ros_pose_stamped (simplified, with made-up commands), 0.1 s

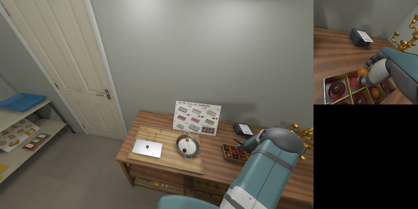R 604 -361 89, 22 10 -97, 62 -78 6, 14, tips 15 27 125, 15 68 126, 6 44 70. Base. Camera 24 191 890, 76 16 -63, 21 -98 0
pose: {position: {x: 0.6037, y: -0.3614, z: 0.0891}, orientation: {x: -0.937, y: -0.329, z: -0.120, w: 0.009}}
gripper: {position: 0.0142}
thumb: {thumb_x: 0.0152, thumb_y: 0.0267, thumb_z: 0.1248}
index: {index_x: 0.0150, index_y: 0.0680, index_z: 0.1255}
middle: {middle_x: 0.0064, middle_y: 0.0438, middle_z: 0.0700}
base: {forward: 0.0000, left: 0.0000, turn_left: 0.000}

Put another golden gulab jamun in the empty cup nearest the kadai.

pose: {position: {x: 0.6037, y: -0.3614, z: 0.0790}, orientation: {x: -0.937, y: -0.329, z: -0.120, w: 0.009}}
gripper: {position: 0.0000}
thumb: {thumb_x: 0.0154, thumb_y: 0.0307, thumb_z: 0.1242}
index: {index_x: 0.0154, index_y: 0.0641, index_z: 0.1248}
middle: {middle_x: 0.0064, middle_y: 0.0438, middle_z: 0.0699}
base: {forward: 0.0001, left: 0.0000, turn_left: 0.000}
